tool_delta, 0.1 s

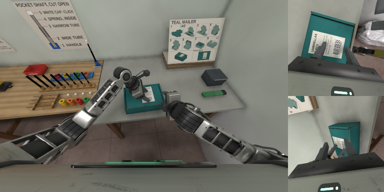R 106 407 271, -13 61 78, 10 79 -61, 50. L 16 462 328, 52 85 9, 17 0 -99, 60. Base. Head 0 55. Camera 1325, 0 82 57, 100 0 0

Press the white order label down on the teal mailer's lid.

R500500500 L495502466500500500500 B500500500 E499499
